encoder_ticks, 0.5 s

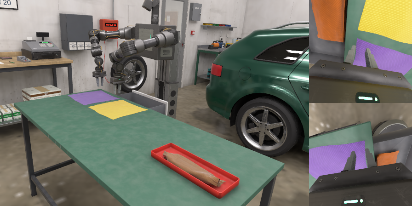R joints 85 33 -118 109 -59 -12 64, 443 -228 857, -1 5 -100, -99 -15 0, 29. L joints 79 6 -110 103 -68 -16 105, 409 40 858, 1 -5 -100, 99 16 0, 29. Torso joints 815. Base. Camera 1237 1725 1389, -55 -77 -31, -82 57 5
3014,2421,700,3285,1381,1909,2778,29,2952,2117,793,3221,1269,1866,3239,29,815,0,0,2048

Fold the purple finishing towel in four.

2962,2410,693,3223,1417,1890,2727,29,2905,2114,771,3158,1306,1840,3179,29,815,0,0,2048
